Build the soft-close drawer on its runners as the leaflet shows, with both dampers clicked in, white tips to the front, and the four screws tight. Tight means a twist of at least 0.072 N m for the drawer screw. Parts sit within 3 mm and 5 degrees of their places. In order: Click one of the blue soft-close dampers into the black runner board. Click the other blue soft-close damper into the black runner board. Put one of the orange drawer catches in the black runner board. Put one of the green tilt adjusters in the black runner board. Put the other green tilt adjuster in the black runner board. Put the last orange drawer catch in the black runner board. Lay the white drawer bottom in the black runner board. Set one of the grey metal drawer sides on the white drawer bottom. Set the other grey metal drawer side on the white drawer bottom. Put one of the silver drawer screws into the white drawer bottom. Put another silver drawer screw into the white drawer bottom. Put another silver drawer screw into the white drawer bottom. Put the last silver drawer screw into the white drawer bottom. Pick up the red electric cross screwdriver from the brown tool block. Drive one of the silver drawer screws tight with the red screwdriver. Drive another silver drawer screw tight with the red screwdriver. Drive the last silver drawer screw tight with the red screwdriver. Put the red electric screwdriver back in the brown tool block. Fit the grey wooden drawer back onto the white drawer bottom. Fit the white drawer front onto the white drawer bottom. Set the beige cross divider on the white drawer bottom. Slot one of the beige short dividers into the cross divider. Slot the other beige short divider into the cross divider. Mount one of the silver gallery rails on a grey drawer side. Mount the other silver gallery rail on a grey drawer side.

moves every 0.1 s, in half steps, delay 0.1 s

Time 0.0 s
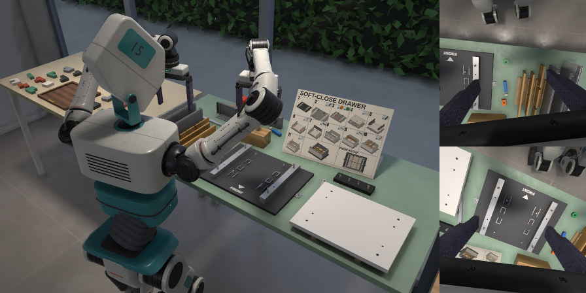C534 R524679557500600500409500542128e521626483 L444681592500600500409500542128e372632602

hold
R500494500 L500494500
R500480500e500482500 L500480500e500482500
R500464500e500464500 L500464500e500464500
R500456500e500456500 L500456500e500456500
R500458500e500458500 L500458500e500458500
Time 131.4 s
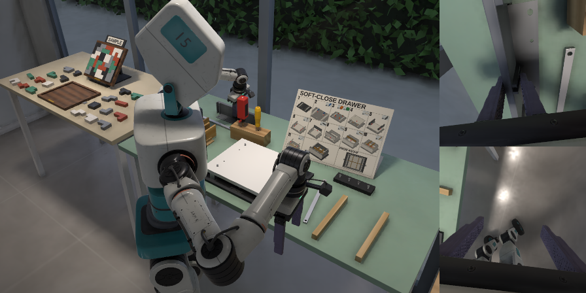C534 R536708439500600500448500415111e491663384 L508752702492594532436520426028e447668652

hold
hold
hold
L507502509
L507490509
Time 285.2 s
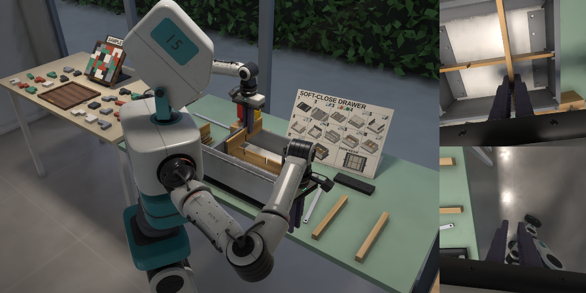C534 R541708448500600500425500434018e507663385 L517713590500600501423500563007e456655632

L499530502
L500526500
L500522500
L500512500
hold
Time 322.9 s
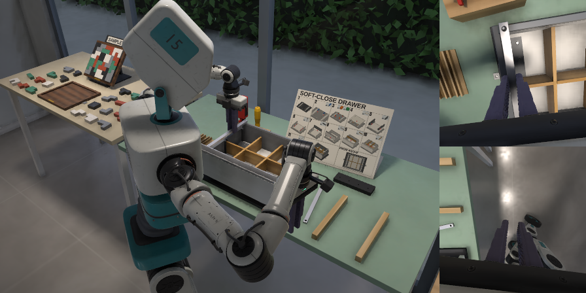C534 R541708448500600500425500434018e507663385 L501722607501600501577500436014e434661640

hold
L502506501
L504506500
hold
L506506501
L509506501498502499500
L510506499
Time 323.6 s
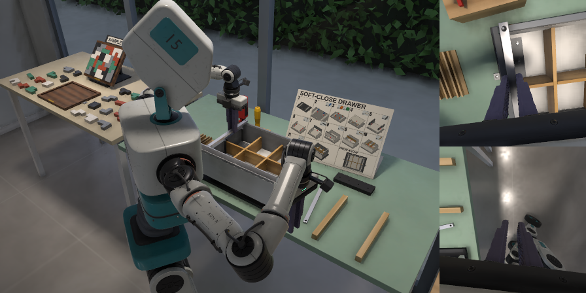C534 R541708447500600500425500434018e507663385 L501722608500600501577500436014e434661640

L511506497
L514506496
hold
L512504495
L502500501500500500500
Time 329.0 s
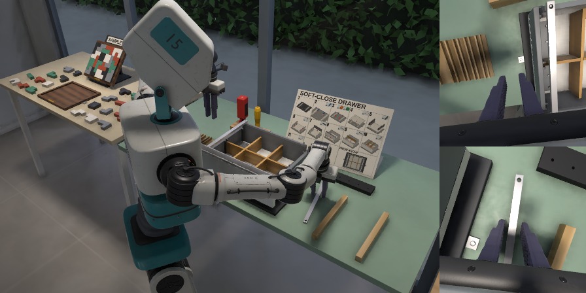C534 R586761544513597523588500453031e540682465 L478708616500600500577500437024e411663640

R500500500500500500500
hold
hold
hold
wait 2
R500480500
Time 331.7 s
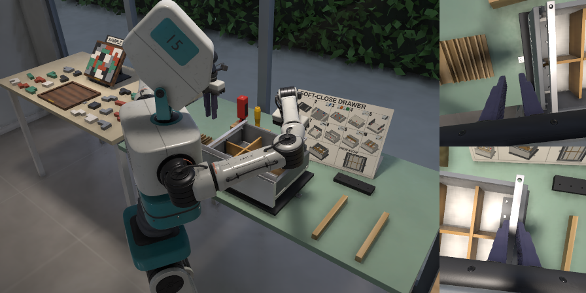C534 R560716561517596520578500437014e539657473 L478708616500600500577500437024e411663640

hold
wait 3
R499498502
hold
R500498500
hold
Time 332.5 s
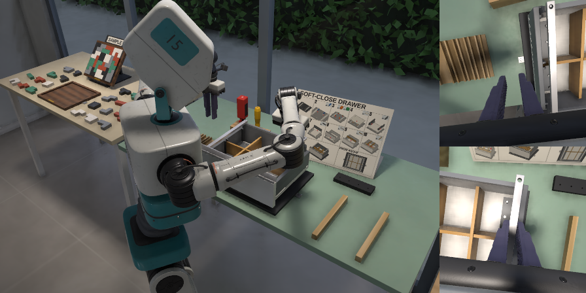C534 R560716561517596520578500437014e539657473 L478708616500600500577500437024e411663640

hold
R498502499
R499506497
R499510497
R499510497
R498510499500502500500
R500512500
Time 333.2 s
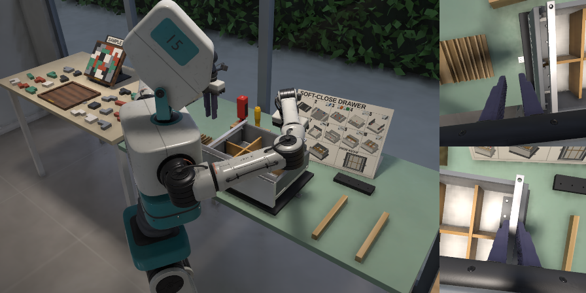C534 R560717561517596520578500437014e539657473 L478708616500600500577500437024e411663640

R500512500500500500500
R500514500
R500512500
R501510498
hold
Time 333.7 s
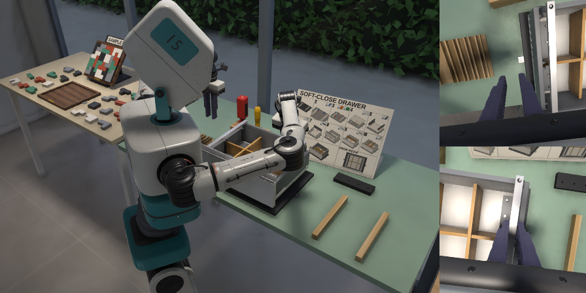C534 R559720561517597520577500437015e539659473 L478708616500600500577500437024e411663640

R500500500
hold
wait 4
R500502500
R503506499
R503510499
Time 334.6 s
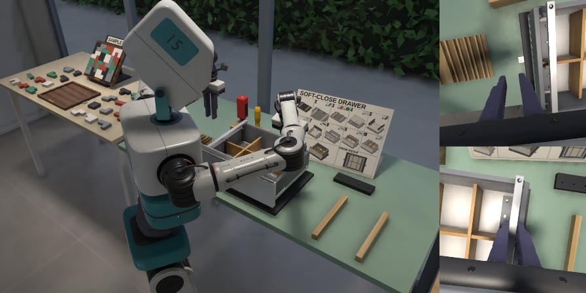C534 R559720561517596520577500437014e539659473 L478708616500600500577500437024e411663640

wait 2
R503512499
hold
R503510499
hold
R502508497
R501508498
R500508500
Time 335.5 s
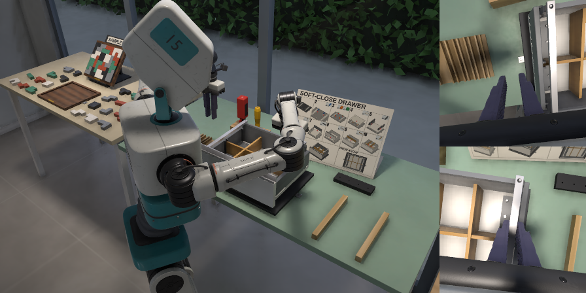C534 R559720561517596521577500437014e539659473 L478708616500600500577500437024e411663640

R502508501
hold
R503506502
hold
R503508499
hold
R503508495
hold
R501508494
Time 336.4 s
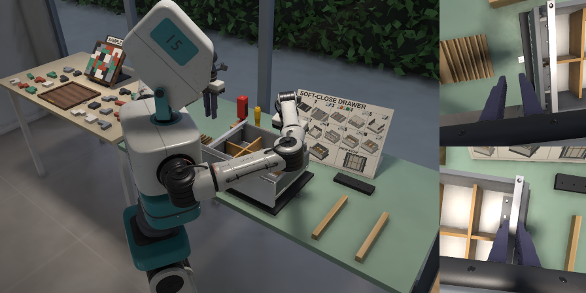C534 R560720561517596521577500437014e539659473 L478708616500600500577500437024e411663640

R501506498500500500500
R502504501499498502500
R502504501500498500500
R502506501501498498500
R500506500502498497500
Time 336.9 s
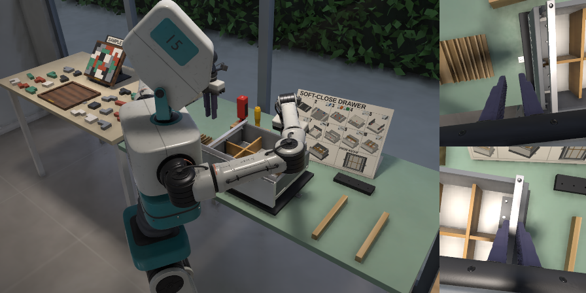C534 R560721561518596522578500437014e540660471 L478708616500600500577500437024e411663640

R502506501502500497500
R502508501
hold
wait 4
R501508498
R500506500
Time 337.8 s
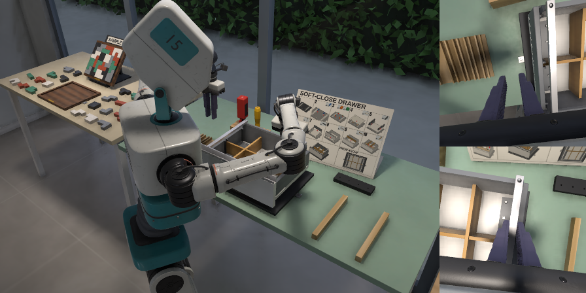C534 R560721561519595523578500437014e540660471 L478708616500600500577500437024e411663640

R499506502
R501506503
hold
R501506505
R502506504
R503506502
R504506500
R503508499
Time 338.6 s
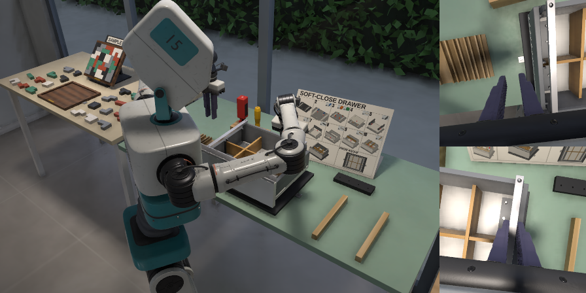C534 R560721561519595523578500437014e540660471 L478708616500600500577500437024e411663640

R504508498
R505506496
R503506495
R502508497
R500508496500500500500
hold
R499506497
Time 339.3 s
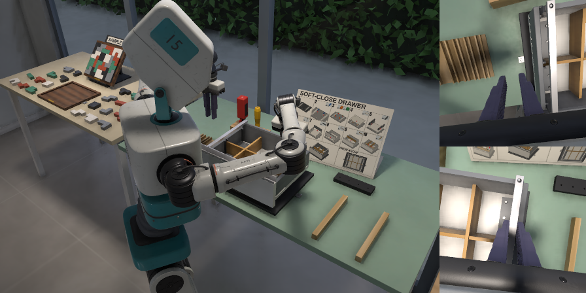C534 R560721561519595524578500437014e540660470 L478708616500600500577500437024e411663640

hold
R498508499
R496508502
R498508503
R499506506
hold
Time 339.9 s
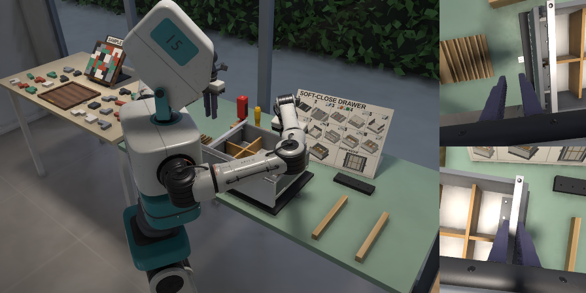C534 R560721561519595524578500437014e540660470 L478708616500600500577500436024e411663640

R498506508
R501508505
hold
R502506504
R503506502
R506506501
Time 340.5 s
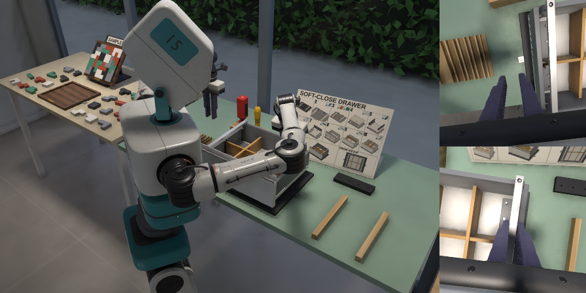C534 R560721561519595524578500437014e540660471 L478708616500600500577500437024e411663640

R505506499
R508508498
R509508496
R510508492
hold
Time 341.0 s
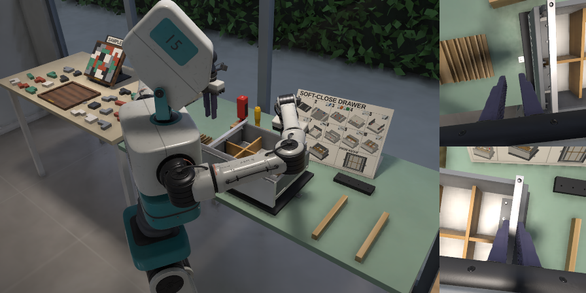C534 R560721561519595524578501437014e540660471 L478708616500600500577500437024e411663640

R510508492
R510508492
R509508489
hold
R510508487
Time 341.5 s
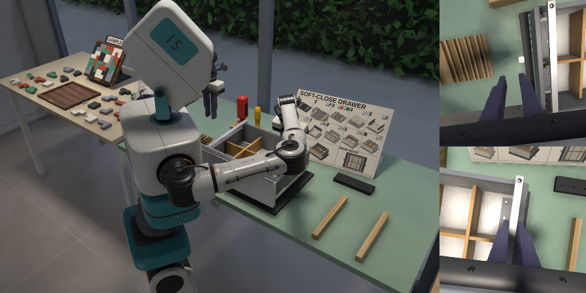C534 R560721561518595525578501437014e540660470 L478708616500600500577500437024e411663640

R508508486
R506508485
R504508489497502498500
R507510492
R506508497498504499500
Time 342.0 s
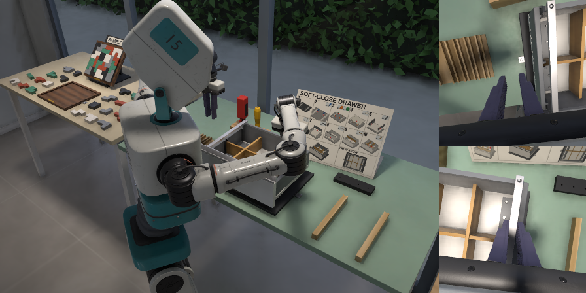C534 R560721561519595525578501437014e540660469 L478708616500600500577500437024e411663640

R505508499498502499500
R504508500498500499500
R502508501498496499500
R501508503498494499500
R499508502
hold
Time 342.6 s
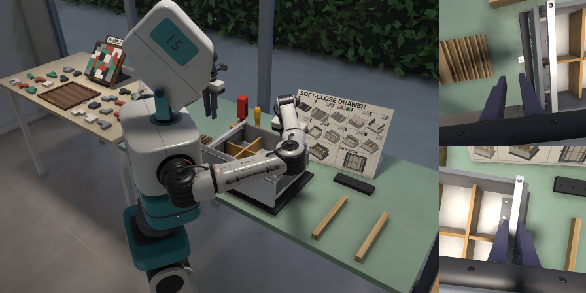C534 R560721561519595524578500438014e540660470 L478708616500600500577500436024e411663640

hold
R497508501
R496506502
hold
R495508504
R496508507
R496506507
